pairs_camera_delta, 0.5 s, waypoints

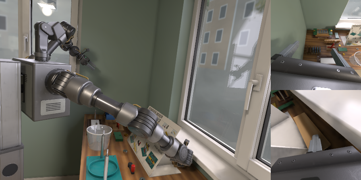R 256 409 1050, 9 42 91, 98 12 -15, 0. L -366 -200 1564, 72 62 31, 10 35 -93, 110. Base. Camera 580, 10 -98 -16

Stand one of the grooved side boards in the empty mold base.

R: position x=-1 y=+6 z=+1 rotation rx=+0.5 ry=-0.5 rz=+0.1 grip=+1 | L: position x=+0 y=+0 z=+0 | base forward=+0 left=+0 turn_left=+0.0
